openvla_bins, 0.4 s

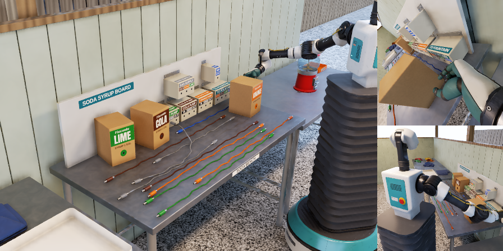R 383 -261 2635, -8 76 -64, -97 10 23, 14, tips 15 26 124, 15 67 126, 6 43 74, -10 40 66, -21 39 59. Base. Camera 1053, 1 -90 -44

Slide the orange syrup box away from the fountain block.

130 133 128 125 128 128 38 128 128 128 128 128 128 128 128 128 128 128 128 128 128 128 128 128 128
